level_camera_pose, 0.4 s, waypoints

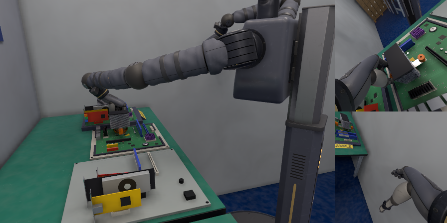R 240 95 1416, 0 100 0, -80 0 60, 96, tips 15 -12 123, 21 106 124, 4 106 125, -13 107 122, -28 104 102. L -236 346 1023, 0 100 1, -97 0 -26, 0, tips 5 -36 125, 26 -57 127, 7 -45 69, -10 -41 62, -22 -41 56. Base. Camera 388, -1 29 96, 100 3 0
R560524604500600500420500560096t500500500i500500500m500500500r500500500l500500500 L441587506500600501403500474000t500500500i500500500m500500500r500500500l500500500 B500500500

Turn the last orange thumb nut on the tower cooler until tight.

L441587506500600501403500475010t509508499i493493499r500500499
